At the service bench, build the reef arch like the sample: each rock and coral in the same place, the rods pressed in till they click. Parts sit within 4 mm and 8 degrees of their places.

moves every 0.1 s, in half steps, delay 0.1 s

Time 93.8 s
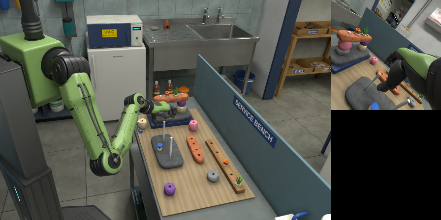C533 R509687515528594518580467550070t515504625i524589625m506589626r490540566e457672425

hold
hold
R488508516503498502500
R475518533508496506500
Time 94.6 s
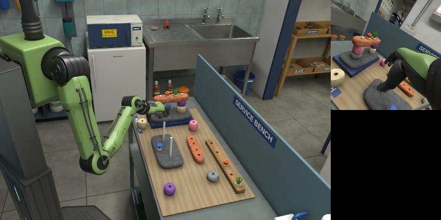C533 R500694527518595527580470551070t515504625i524589625m506589626r490540566e444682437

R442544576515494517500
R442544576515496517500
R444542573515496517500
R449540570515498514500
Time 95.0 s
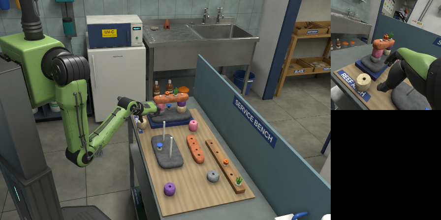C533 R486704545504592539582474551070t515504625i524589625m506589626r490540566e422689458

R462538549510498510500
R478532529505500506500
R490520513
hold
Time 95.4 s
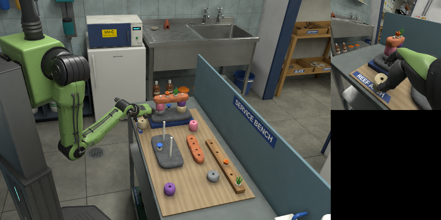C533 R480710553499590543583476550070t515504625i524589625m506589626r490540566e415689464

hold
hold
hold
R498512499t500504500i500495500m500495500
R498526499
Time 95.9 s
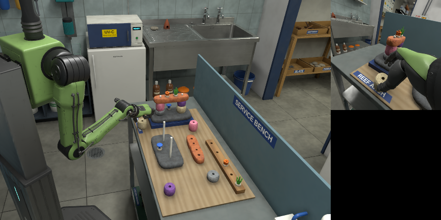C533 R480711553499590543583476551068t515505625i524588625m506588626r490540566e414689464

R498532499t500504500i500495500m500495500
R498532499t499504500i500495500m500495500
R498530499t499504500i500495500m500495500
R498526499t500504500i500495500m500495500
